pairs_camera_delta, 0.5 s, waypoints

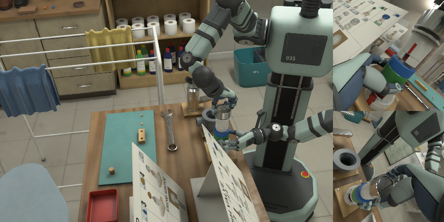R 200 -7 1162, 5 78 62, 85 -36 38, 63, tips 13 1 104, 20 77 105, 5 77 105, -8 34 55. L 213 100 1241, -91 -14 40, 41 -57 71, 51, tips 15 -8 105, 20 -72 107, 7 -71 105, -9 -37 47. Base. Camera 950, -6 -78 -62

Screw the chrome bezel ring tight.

R: position x=+0 y=+0 z=-1 rotation rx=-2.0 ry=-32.6 rz=-25.8 grip=+1 thumb thumb_x=+0 thumb_y=+0 thumb_z=+0 index index_x=+0 index_y=+0 index_z=+0 middle middle_x=+0 middle_y=+0 middle_z=+0 ring ring_x=+0 ring_y=+0 ring_z=+0 | L: position x=+0 y=+8 z=+4 rotation rx=+0.8 ry=+0.7 rz=-0.6 grip=-15 thumb thumb_x=+1 thumb_y=-40 thumb_z=-12 index index_x=-2 index_y=+10 index_z=+0 middle middle_x=-2 middle_y=+22 middle_z=-6 ring ring_x=+0 ring_y=+0 ring_z=+0 | base forward=+0 left=+0 turn_left=+0.0
